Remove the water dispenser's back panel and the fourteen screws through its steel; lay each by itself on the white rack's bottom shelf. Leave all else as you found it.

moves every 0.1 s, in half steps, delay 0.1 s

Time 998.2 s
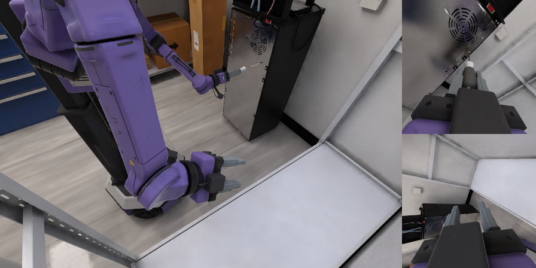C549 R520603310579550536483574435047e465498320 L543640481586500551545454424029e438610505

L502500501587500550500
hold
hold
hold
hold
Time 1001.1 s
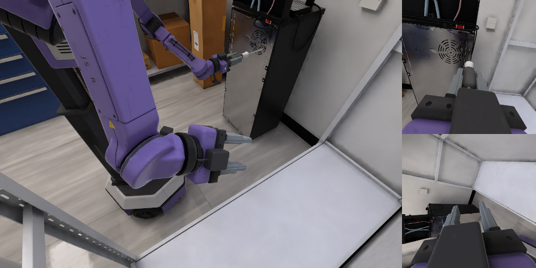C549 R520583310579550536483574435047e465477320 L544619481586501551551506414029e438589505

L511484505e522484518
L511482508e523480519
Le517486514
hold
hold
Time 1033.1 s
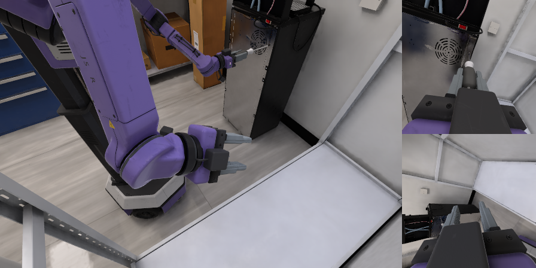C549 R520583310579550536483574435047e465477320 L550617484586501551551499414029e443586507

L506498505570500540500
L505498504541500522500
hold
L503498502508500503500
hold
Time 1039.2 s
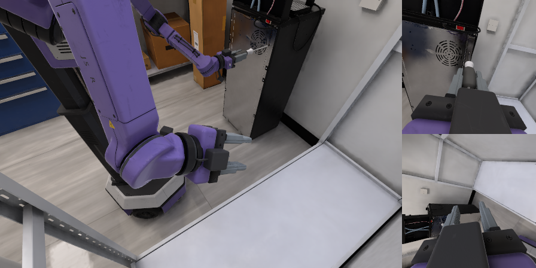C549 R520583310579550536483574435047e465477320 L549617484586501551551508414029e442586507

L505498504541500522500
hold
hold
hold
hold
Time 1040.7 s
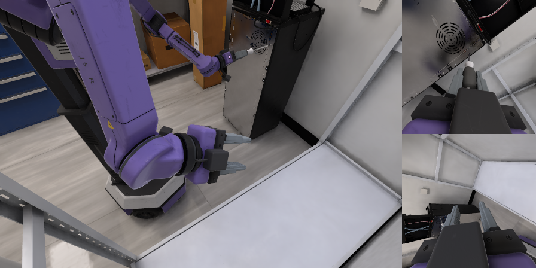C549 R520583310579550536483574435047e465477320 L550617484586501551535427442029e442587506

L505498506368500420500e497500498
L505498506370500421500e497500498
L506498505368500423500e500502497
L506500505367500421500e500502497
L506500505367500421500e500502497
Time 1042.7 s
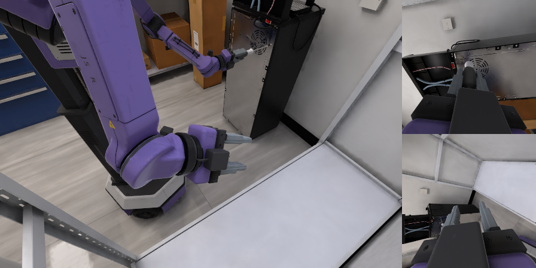C549 R520583310579550536483574435047e465477320 L549617484585500552483594528029e440589504

L500500500587500550500
L500500500606500562500e497500500
L500498500617500567500
L500498500620502569500e498498503
L500500500620502569500
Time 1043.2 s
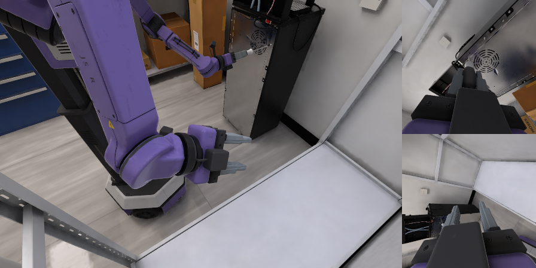C549 R520583310579550536483574435047e465477320 L549617484586499552455548575029e440589504

L500500500620500569500e499498502
L500500500620500569500
L500498500622500570500e500500503
L500498500622500570500
L500500500620500569500e499500502
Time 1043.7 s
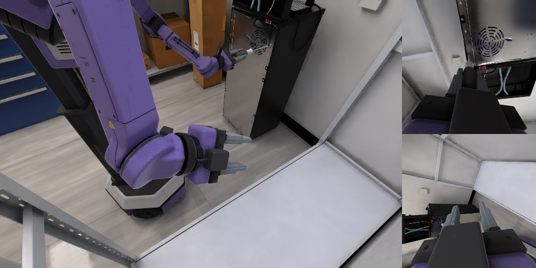C549 R520583310579550536483574435047e465477320 L549617484586499551454456577029e440588505

L500500500620500569500
L500500500620500569500
L500498500622500570500e500498503
L500498500622500570500
L500498500622500570500e499500502
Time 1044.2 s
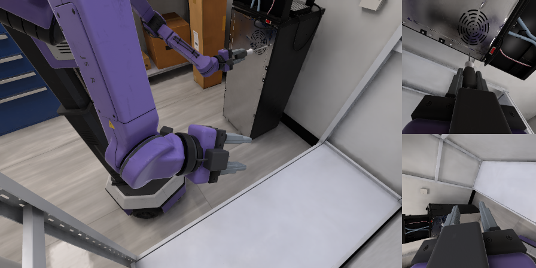C549 R520583310579550536483574435047e465477320 L549617484586500551492401514029e441588506

L500498500620500569500
L500500500620500569500e502498501
L500500500620500569500
L500500500620500569500e500498500
L502498501622500570500
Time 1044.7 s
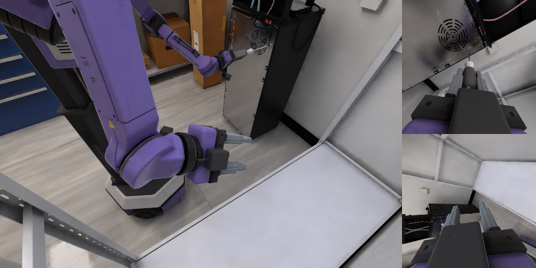C549 R520583310579550536483574435047e465477320 L549617484586500551537430439029e441587506

L500498503622500570500e502500501
L502498501622500570500
L502498501617500567500
L503498502596500555500e503498500
L505498504568500539500
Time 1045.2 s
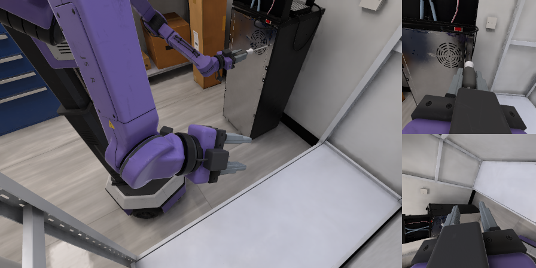C549 R520583310579550536483574435047e465477320 L549617484586501551551517415029e442587506

L505500504541500522500
hold
hold
hold
hold
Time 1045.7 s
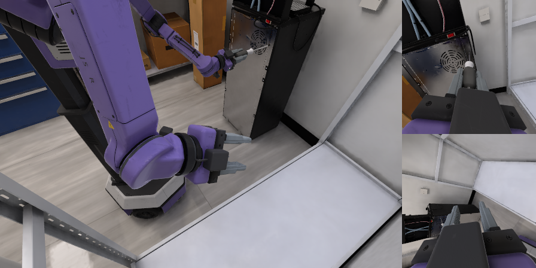C549 R520583310579550536483574435047e465477320 L550617484586501552546544423029e442587506

hold
L505498504460500476500
L506498505421502453500e500500500
L506498505389502432500e498502499
L506498505374500424500e497502498
L506498505371500422500e498502499
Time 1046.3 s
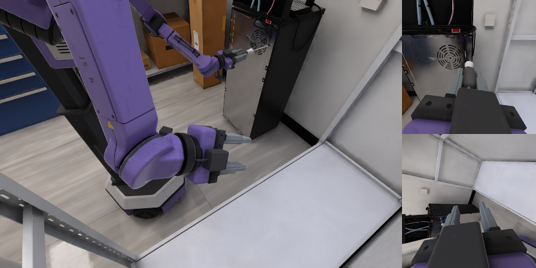C549 R520583310579550536483574435047e465477320 L550617484586501551551509415029e442587506

L506498505370500421500e498502499
L506500505370500421500e498502499
L506498505368500420500e498502499
L506498505367500421500e500500497
L506498505367500421500e500500497
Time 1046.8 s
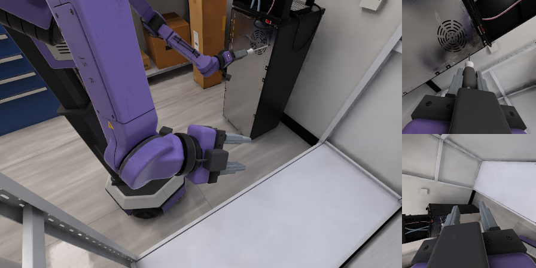C549 R520583310579550536483574435047e465477320 L550617484586501551531420448029e441588506

L506498505367500421500e500500497
L506500505368500420500e500502497
L506500505370500421500e500502497
L506500505368500423500e501502498
L506498505368500423500e501500498
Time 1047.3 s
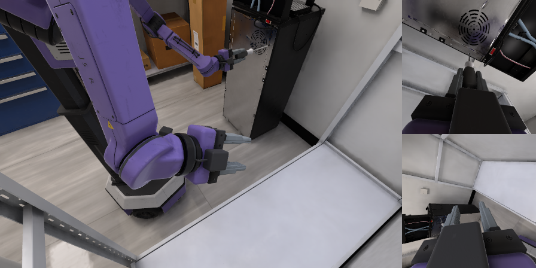C549 R520583310579550536483574435047e465477320 L550617484586500551481407532029e440588505

L506500505367500421500e501500498
L506500505367500421500e500500497
L506500505367500421500e500500497
L506500505368500423500e500500497
L506500505368500423500e501500498
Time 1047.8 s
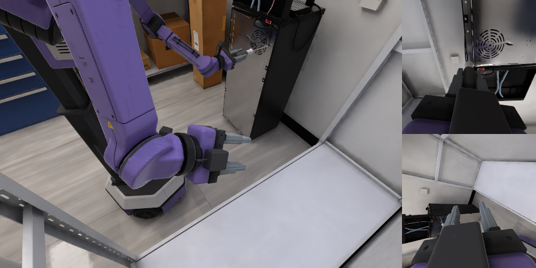C549 R520583310579550536483574435047e465477320 L549617484586499551449485585029e440589504

L506500505367500421500
L506500505367502421500e513492509
L506500505367502421500
L506500505375502427500
L502500501416500449500
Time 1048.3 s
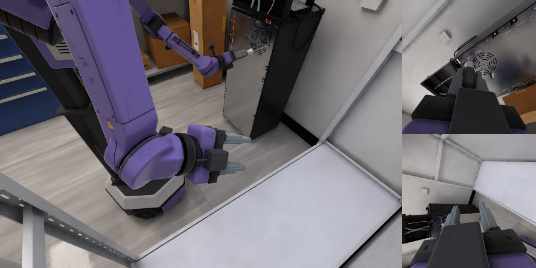C549 R520583310579550536483574435047e465477320 L549617484586499552467577555029e441588505

L498498499462500478500
L497498498502500501500
L498498499528500515500
L498498499560500533500e498500499
L500500500587500550500
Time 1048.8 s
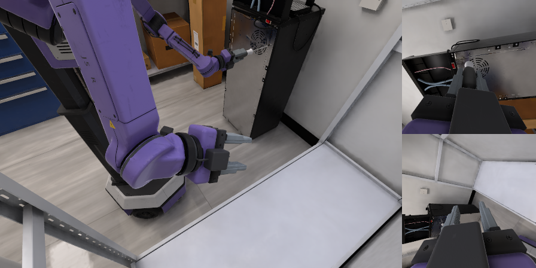C549 R520583310579550536483574435047e465477320 L549617484586500552482593531029e441587506

L500500500608500563500
L500500500617500567500e500500503
L500498500620500569500
L500500500620500569500e498500503
L500498500620500569500
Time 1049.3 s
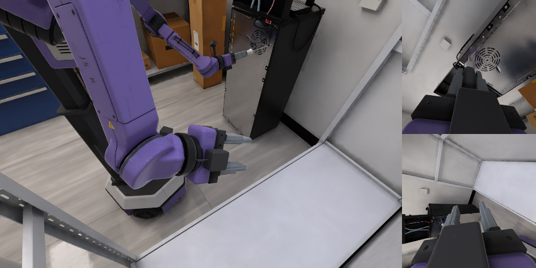C549 R520583310579550536483574435047e465477320 L549617484586499551453540579029e442587506

L500500500620500569500e500498503
L502500501622500570500
L500500500622500570500e500498503
L500500500622500570500
L500498500620500569500e499496504
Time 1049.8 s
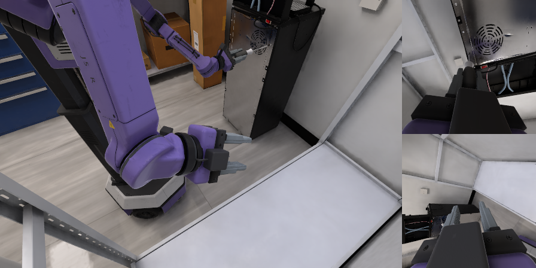C549 R520583310579550536483574435047e465477320 L549617484586499551456448573029e442587507

L500498500620500569500
L500498500620500569500e500498503
L500498500620500569500
L500498500620500569500
L500498500622500570500e503496502
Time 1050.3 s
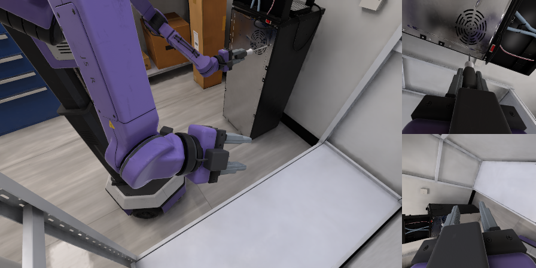C549 R520583310579550536483574435047e465477320 L549617484586500550497400506029e442586507

L500500500622500570500
L499500502622500570500e500498500
L500500500620500569500
L500498500620500569500e502498501
L502498501620500569500
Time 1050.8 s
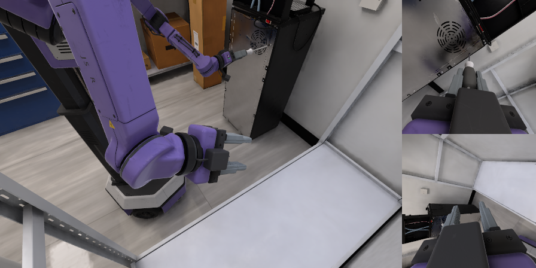C549 R520583310579550536483574435047e465477320 L549617484586501551537430438029e443585508

L500498500622500570500
L502498501617500567500e504498501
L503498502596500555500
L506500505570500540500
L505498504541500522500
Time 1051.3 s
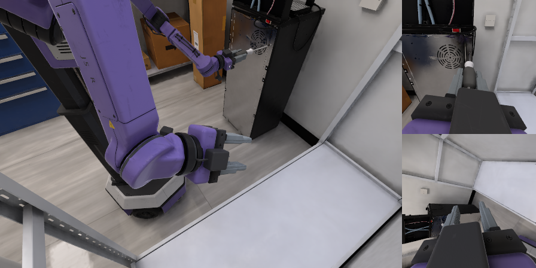C549 R520583310579550536483574435047e465477320 L549617484586501551550524417029e444585508

hold
hold
hold
hold
hold
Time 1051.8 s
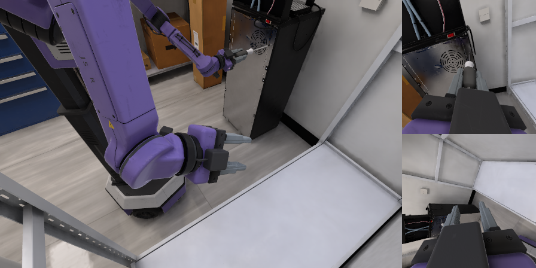C549 R520583310579550536483574435047e465477320 L549617484586501552546544423029e445585508

L505500504460500476500
L506500505422500454500e497502498
L506500505392500435500e494504498
L506500505379500428500e494504498
L506500505373500423500e496504499
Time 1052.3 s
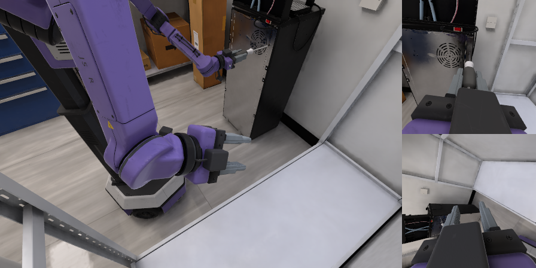C549 R520583310579550536483574435047e465477320 L549617484586501551551500414029e444585508

L506498505378500427500e496502499
L506498505411500446500
L506498505446500469500
hold
hold
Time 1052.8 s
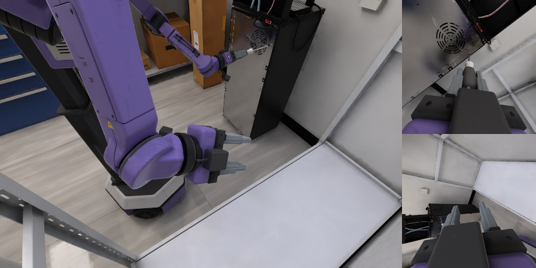C549 R520583310579550536483574435047e465477320 L549617484586501551538433436029e443586507

hold
hold
L499500502
L491500496
L472500485
L454500474506500502500
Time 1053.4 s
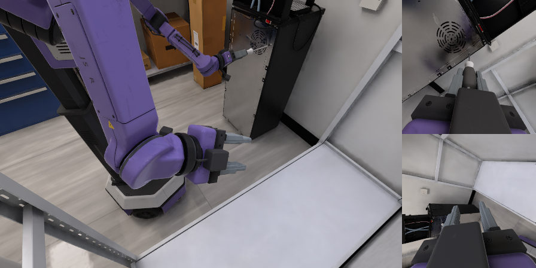C549 R520583310579550536483574435047e465477320 L549617484586501551537431438029e443585508

L459500478539500521500e480508500
L475498487577500543500e488506499
L492500497606500562500e497504498
L498500496614500565500e498502499
L478498472588506549500
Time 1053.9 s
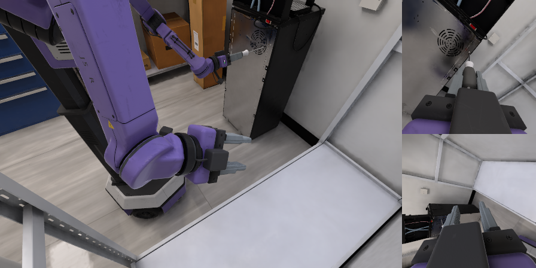C549 R520583310579550536483574435047e465477320 L543617481586501551547462421029e440587508

L459494444552512527500
L464488420523524509500
L489484409509536501500e498496506
L510482404504544498500e509490509
L520484401501548498500e515488511
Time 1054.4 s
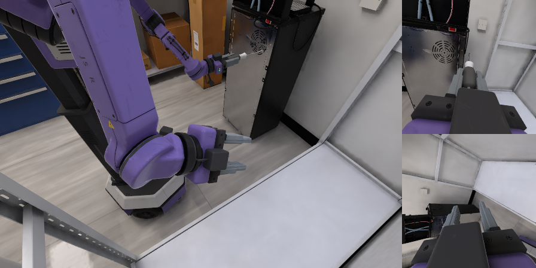C549 R520583310579550536483574435047e465477320 L539616470591500542542505409029e439587509

L516484398501550498500e519486511
L510484397501552498500e519484511
L503484396500552500500e519484511
L498486397498552499500e519484511
L490488397499550502500e519484511
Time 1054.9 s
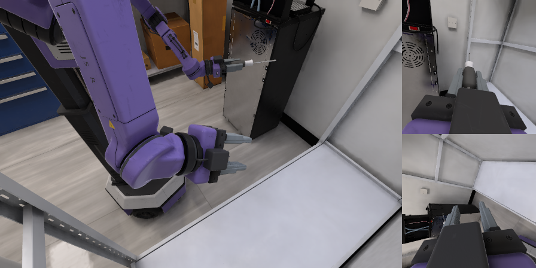C549 R520583310579550536483574435047e465477320 L542612450600499509510506401029e442585510

L486488399499550502500e520484510
L479490399499550502500e520482510
L475492405499550502500e520484510
L480494432499536502500
L488498462
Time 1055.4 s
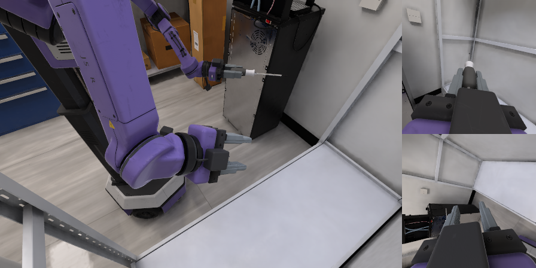C549 R520583310579550536483574435047e465477320 L539610430597499476476506403029e446582512

hold
hold
L498498499500502500500
L500498500
hold
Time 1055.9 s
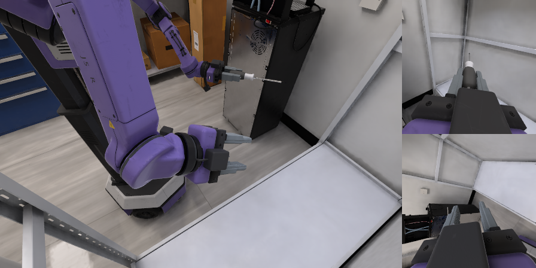C549 R520583310579550536483574435047e465477320 L537610425594500467467506406029e447581512

hold
B500500501
B496500509
B488500523
R499498502 L496498502500500500500 B479499541
R495496504 B472499556
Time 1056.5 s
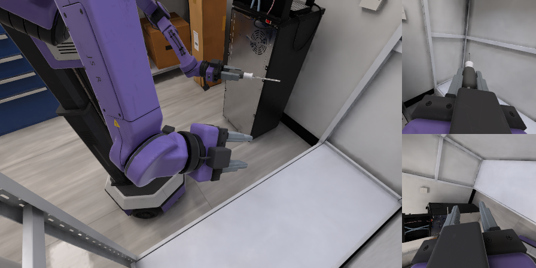C549 R521583313577551538484574434047e465477322 L536611429595501469469506405029e443581513

R496496505 L494496505 B467498567
R498498503500498500500 B465498572
R502500501 B464497573
B466498569
R500500500 L500500500500498500500 B470498560
